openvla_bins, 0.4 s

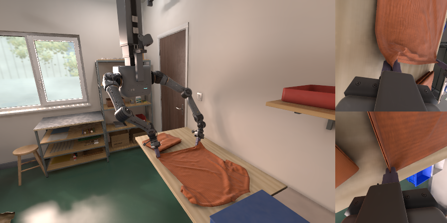R -82 387 1422, 30 95 -11, 39 -23 -89, 3. L 290 327 1596, -27 91 -32, -77 -40 -49, 7. Base. Camera 1587, -2 -96 -27

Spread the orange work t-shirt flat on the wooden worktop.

128 128 129 128 128 128 89 128 128 128 128 128 128 97 128 128 128
